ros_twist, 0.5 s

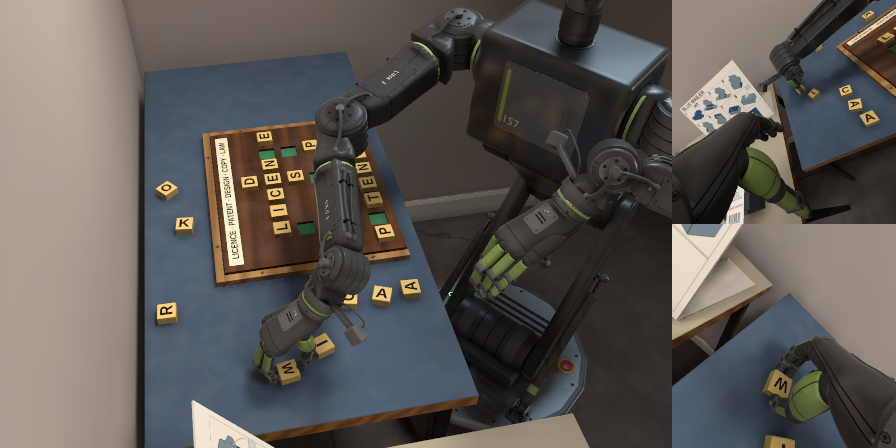R 669 -88 21, 0 0 -100, 88 -47 0, 29, tips 15 25 124, 24 70 125, 7 69 125, -10 41 59, -21 41 53. L 403 143 220, 1 0 -100, -87 50 -1, 96, tips 15 12 123, 21 -106 124, 4 -106 125, -13 -107 122, -28 -104 102. Base. Camera 1100 395 1016, -53 -46 -71, -66 75 0

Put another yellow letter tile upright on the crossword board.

right_twist: {linear: {x: -0.006, y: -0.002, z: 0.081}, angular: {x: 0.00, y: 0.00, z: 0.06}}
right_gripper: {position: 0.014}
right_thumb: {thumb_x: 0.000, thumb_y: 0.000, thumb_z: 0.000}
right_index: {index_x: 0.000, index_y: 0.000, index_z: 0.000}
right_middle: {middle_x: 0.000, middle_y: 0.000, middle_z: 0.000}
right_ring: {ring_x: -0.002, ring_y: 0.003, ring_z: -0.004}
right_little: {little_x: -0.002, little_y: 0.001, little_z: -0.004}
left_twist: {linear: {x: 0.000, y: 0.000, z: 0.000}, angular: {x: 0.00, y: 0.00, z: 0.00}}
left_gripper: {position: 0.096}
left_thumb: {thumb_x: 0.000, thumb_y: 0.000, thumb_z: 0.000}
left_index: {index_x: 0.000, index_y: 0.000, index_z: 0.000}
left_middle: {middle_x: 0.000, middle_y: 0.000, middle_z: 0.000}
left_ring: {ring_x: 0.000, ring_y: 0.000, ring_z: 0.000}
left_little: {little_x: 0.000, little_y: 0.000, little_z: 0.000}
cmd_vel: {linear: {x: 0.000, y: 0.000}, angular: {z: 0.000}}
